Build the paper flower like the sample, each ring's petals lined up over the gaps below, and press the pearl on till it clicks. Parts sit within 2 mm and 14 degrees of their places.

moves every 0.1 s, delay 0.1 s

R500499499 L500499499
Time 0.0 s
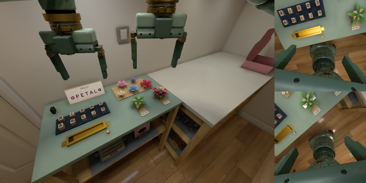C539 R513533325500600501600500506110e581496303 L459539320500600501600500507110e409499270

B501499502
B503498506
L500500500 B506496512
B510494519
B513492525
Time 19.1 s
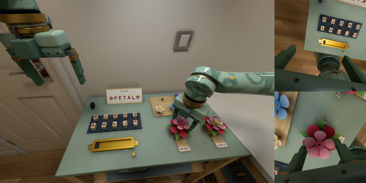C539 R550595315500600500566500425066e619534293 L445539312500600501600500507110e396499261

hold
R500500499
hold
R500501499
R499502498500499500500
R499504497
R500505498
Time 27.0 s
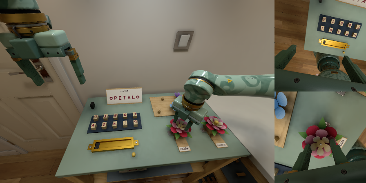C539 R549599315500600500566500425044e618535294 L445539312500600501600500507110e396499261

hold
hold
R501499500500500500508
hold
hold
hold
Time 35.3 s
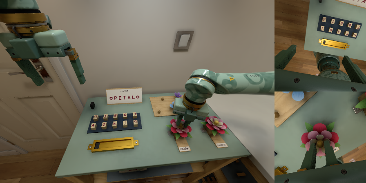C539 R549595314500600500595500468020e618531293 L445539312500600501600500507110e396499261

hold
hold
hold
R500499500500500500480
hold
hold
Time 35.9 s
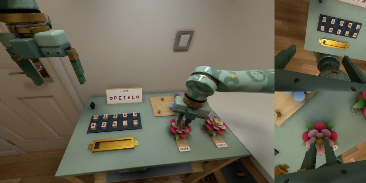C539 R549595315500600500595500468000e618530293 L445539312500600501600500507110e396499261

R500500499
R499501499
R499503499
R500505499
R500506499
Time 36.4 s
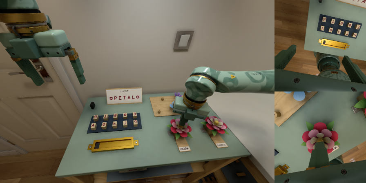C539 R549596314500600500595500468000e618531293 L445539312500600501600500507110e396499261

R500506500
R501509500
R501511500
R501514500
R501514500
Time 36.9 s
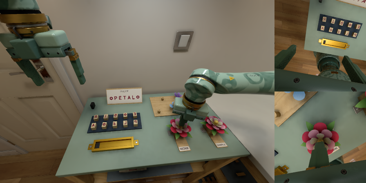C539 R549597315500600501595500468000e618531294 L445539313500600501600500507110e396500261

hold
hold
R501516500
R501518500
hold
hold
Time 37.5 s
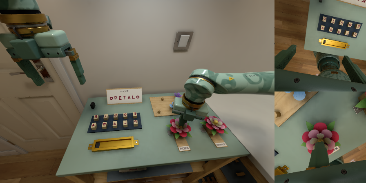C539 R549597315500600501595500468000e618532295 L445539313500600501600500507110e396500262

R501501502500500500510 L501501503
R501501502500500500505
hold
hold
hold
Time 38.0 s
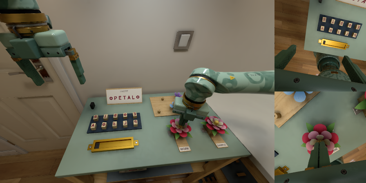C539 R549596315500600501595500468000e618531294 L445539312500600501600500507110e396499261

R499501500500500500540
R499495500500500500540
R499487500500500501540
R500475499500500501527
R500468496
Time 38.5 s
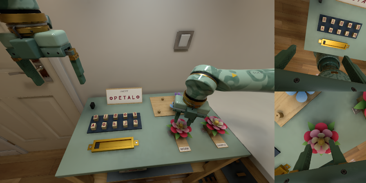C539 R549589315500600501595501468060e618529293 L445539312500600501600500507110e396499261

R497465490
R495465484
R495472483
R496480487
R498490493
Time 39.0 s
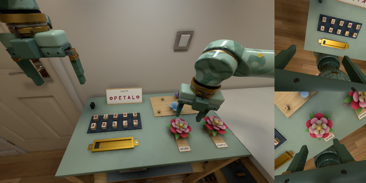C539 R547575309500600502595501468060e618523292 L445539312500600501600500507110e396499261

R499497497
hold
hold
hold
hold
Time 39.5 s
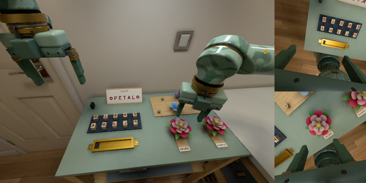C539 R547574308500600501595501468060e618523292 L445539312500600501600500507110e396499261

hold
hold
hold
hold
hold
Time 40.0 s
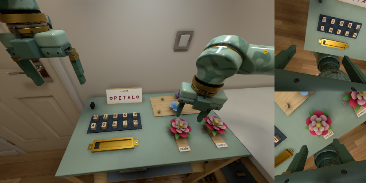C539 R547574308500600501595501468060e618523292 L445539312500600501600500507110e396499261

done
